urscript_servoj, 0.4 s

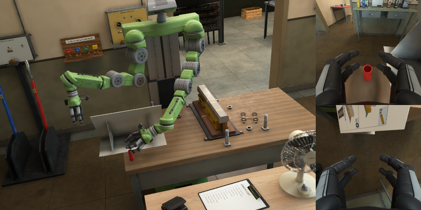R joints 60 13 86 19 68 -144 2, 378 -619 233, 21 0 -98, 98 1 21, 54, tips 18 -35 147, 18 35 147, -18 35 147, -18 -35 147. L joints -34 37 24 18 87 -61 20, 555 -352 101, 5 -93 -38, -100 -5 0, 44, tips 19 30 146, 18 -30 146, -18 -30 147, -18 30 147. Torso joints 687. Base. Camera 1939 -306 1099, -87 9 -48, 17 98 -12
servoj([1.0439, 0.2214, 1.5040, 0.3314, 1.1945, -2.5218, 0.0316]) # right
rq_move(145) # right
set_thumb([0.018, -0.035, 0.147]) # right
set_index([0.018, 0.035, 0.147]) # right
set_middle([-0.018, 0.035, 0.147]) # right
set_ring([-0.018, -0.035, 0.147]) # right
servoj([-0.5987, 0.6440, 0.4230, 0.3199, 1.5109, -1.0568, 0.3484]) # left
rq_move(167) # left
set_thumb([0.019, 0.030, 0.146]) # left
set_index([0.018, -0.030, 0.146]) # left
set_middle([-0.018, -0.030, 0.147]) # left
set_ring([-0.018, 0.030, 0.147]) # left
set_torso([0.687])
set_base([0.000, 0.000, 0.0000])

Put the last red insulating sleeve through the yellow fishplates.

servoj([1.0442, 0.2204, 1.5054, 0.3312, 1.1954, -2.5225, 0.0320]) # right
servoj([-0.5980, 0.7313, 0.2735, 0.3034, 1.5618, -1.0269, 0.2422]) # left
set_thumb([0.019, 0.030, 0.147]) # left
set_middle([-0.018, -0.031, 0.146]) # left
set_base([0.000, 0.000, 0.0002])
